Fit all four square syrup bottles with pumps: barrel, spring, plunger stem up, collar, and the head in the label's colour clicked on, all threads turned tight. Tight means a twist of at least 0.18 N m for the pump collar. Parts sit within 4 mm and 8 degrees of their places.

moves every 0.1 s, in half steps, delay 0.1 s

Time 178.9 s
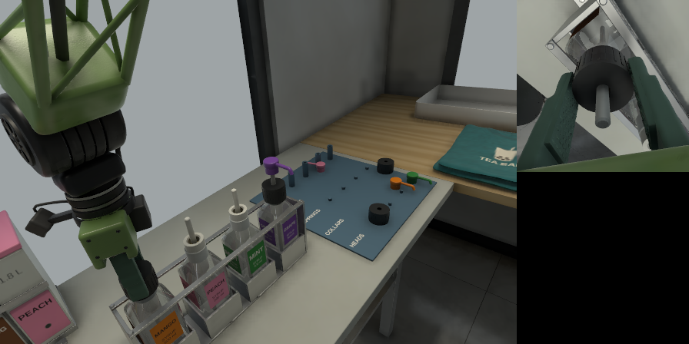C529 R445585326500600501461499592045e517452267

R502502501498584499500
R502502499498582499500
R502502499498582499500
R502502499498584499500
R502502499498586499500
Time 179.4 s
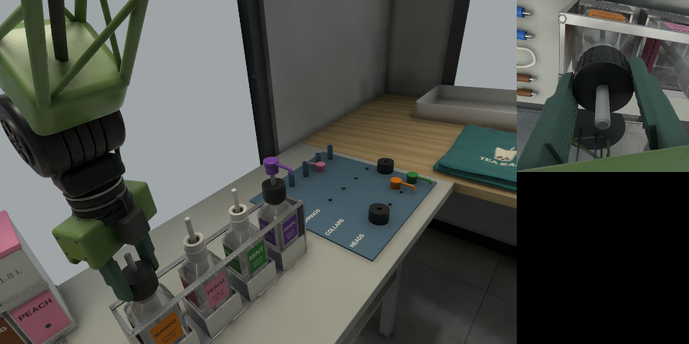C529 R445585326500600501542499591045e517452267

R502502499498586499500
R501502498500586500500
R501502498499586502500
R501502498498586501500
R500502500499586502500
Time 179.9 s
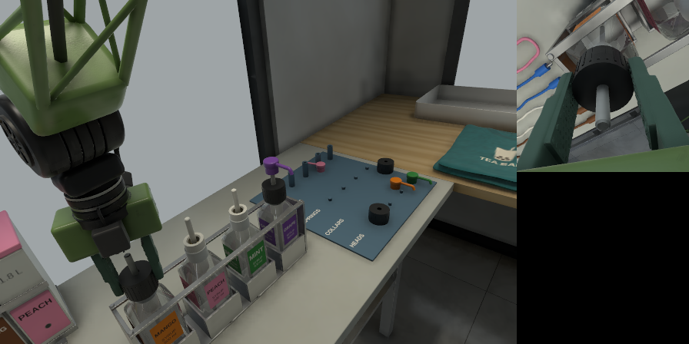C529 R445585326501600501594499535045e517452268

R500502500499586502500
R500502500499586502500
R500502500499586502500
R500502500499586502500
R500502500499586502500
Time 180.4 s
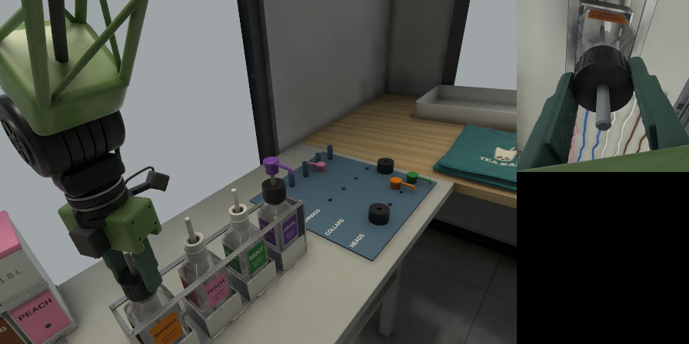C529 R445585326501600500591499459045e517452268

R500502500499586502500
R500502500500586500500
R500502500500586500500
R500500500502586501500
R500500500502586501500
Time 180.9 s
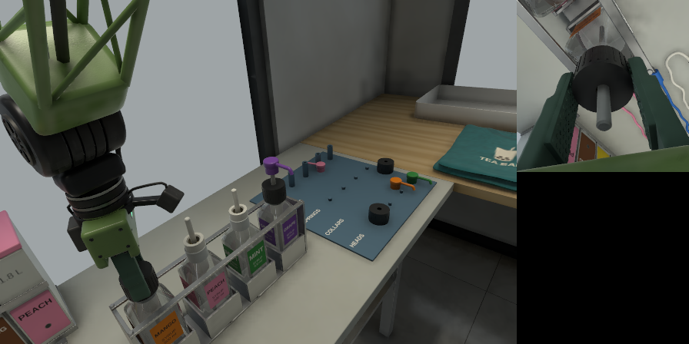C529 R445585326500600499535499406045e517452268

R500500500500586500500
R500500500500584500500
R500500500502576501510
R500500500502546501509
R500500500500516500500
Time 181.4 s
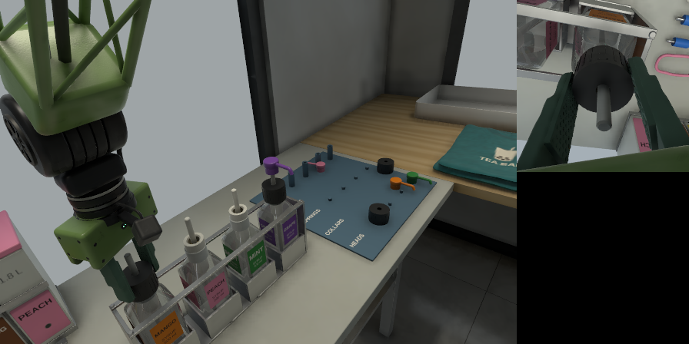C529 R445585326500600500461500408046e517452268

hold
R499500502500492500500
R500500500500464500500
R500500500500434500500
R500500500500420500500
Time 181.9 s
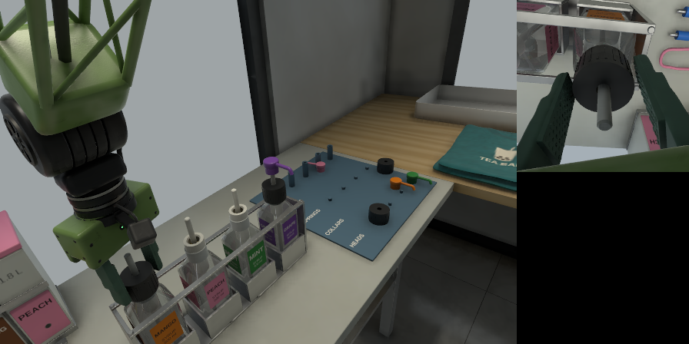C529 R445585326500600500464500407054e517452268

R500500500500418500500
R500500500500418500500
R500500500500418500500
R500500500500418500500
R500500500500418500500
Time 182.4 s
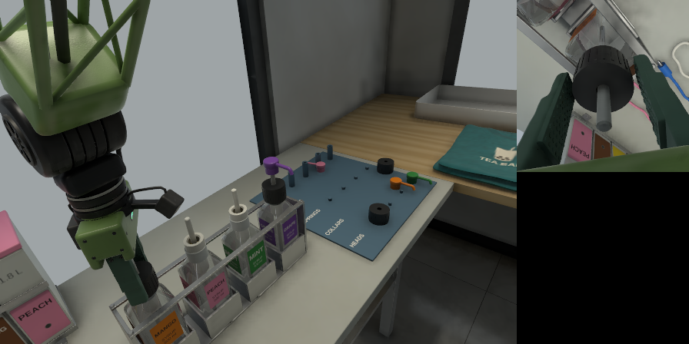C529 R445585326500600500538500407054e517452268

R500500500500418500500
R500500500500418500500
R500500500500418500500
R500500500500418500500
R500500500500418500500
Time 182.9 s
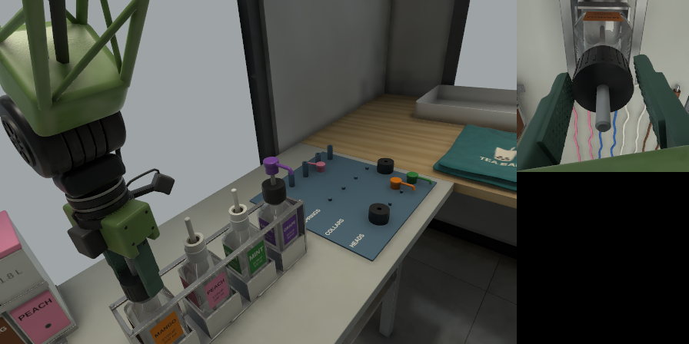C529 R445585326501600500591499459054e517452268

R500500500500418500500
R500500500500418500500
R500500500500418500500
R500500500500420500500
R500500500500420500500
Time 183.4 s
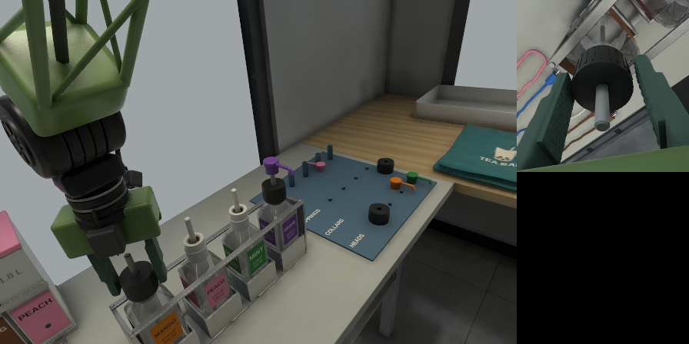C529 R445585326500600500597500526054e517452268

R500500500500418500500
R500500500500418500500
R500500500500418500500
R500500500500418500500
R500500500500418500500
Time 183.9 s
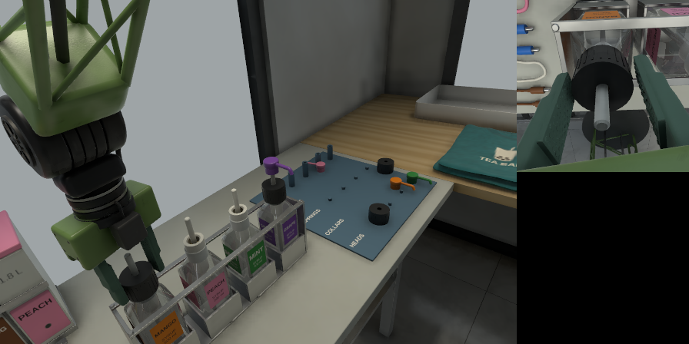C529 R445585326500600501546500589054e517452268

R500500500500418500500
R500500500500430500486
R500500500500462500500
hold
hold
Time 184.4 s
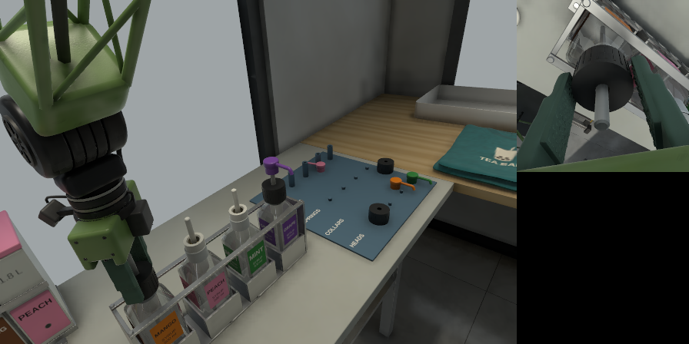C529 R445585326500600500487500599050e517452268

R500500500
R500500500500500500493
hold
R500500500500500500504
hold
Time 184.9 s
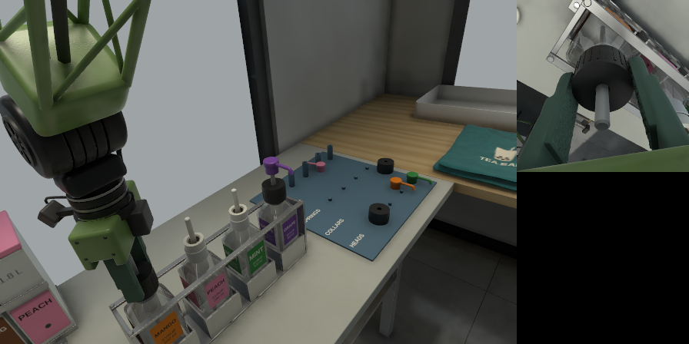C529 R445585326500600500486500599045e517452268

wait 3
R500500500500534500500
R500500500500568500500
R500500500500580500500
R500500500500582500500
R500500500500582500500
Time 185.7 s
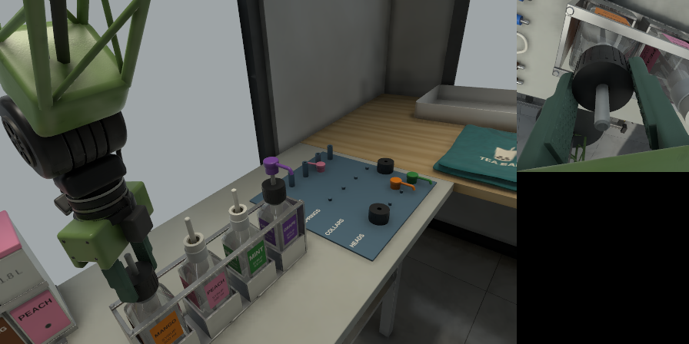C529 R445585326500600501524500597045e517452268

R500500500500582500500
R500500500500582500500
R500500500500582500500
R500500500500582500500
R500500500500582500500
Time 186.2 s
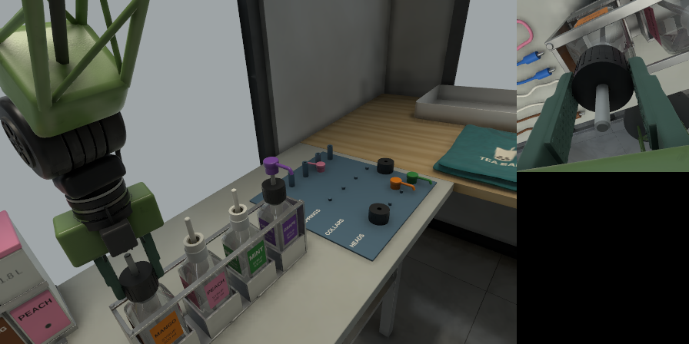C529 R445586326500600501580499560045e517452268

R500500500500582500500
R500500500500582500500
R500500500500582500500
R500500500500582500500
R500500500500582500500
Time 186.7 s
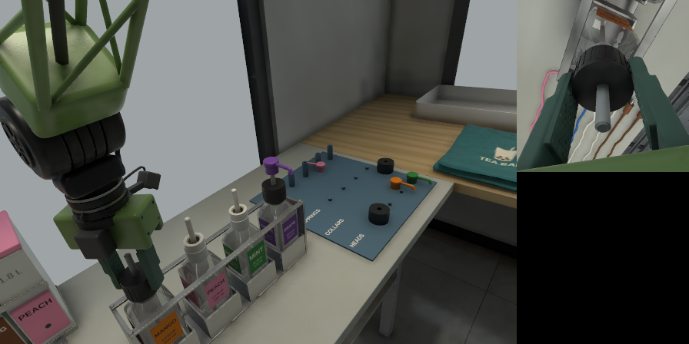C529 R445586326501600500598500481045e517452268

R500500500499582502500
R500500500499582502500
R502500501500582500500
R500500500500582500500
R500500500500582500500
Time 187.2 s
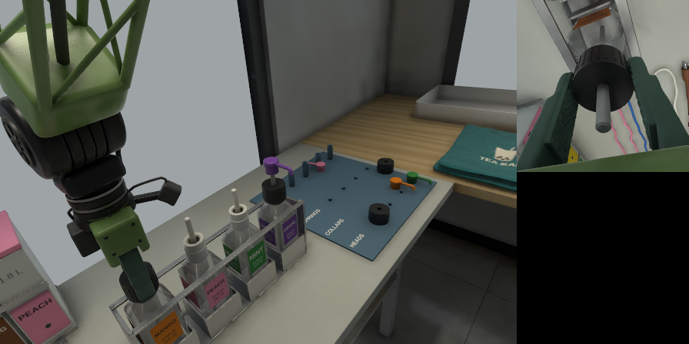C529 R445586326500600500558500419045e517452268

R500500500500582500500
R502500501500582500500
R502500501500582500500
R502500501500582500500
R500500500500572500510
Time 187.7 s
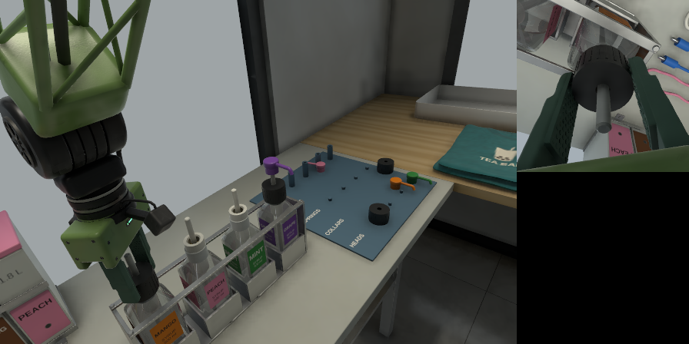C529 R445586326500600500486500401045e517452268

R500500500500542500509
hold
hold
R500500500500488500500
R500500500500460500500
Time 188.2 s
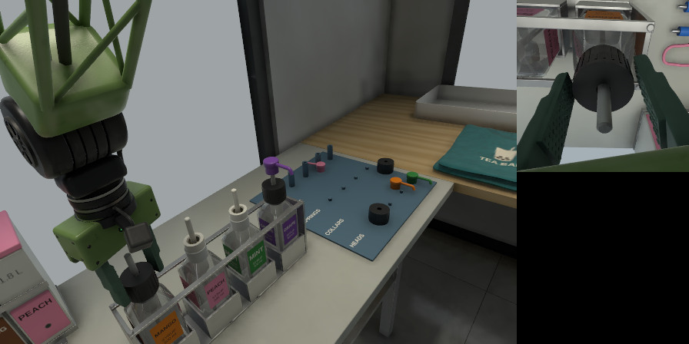C529 R445586326500600500454500411054e517452268

R500500500500432500500
R500500500500420500500
R500500500500418500500
R500500500500418500500
R500500500500418500500
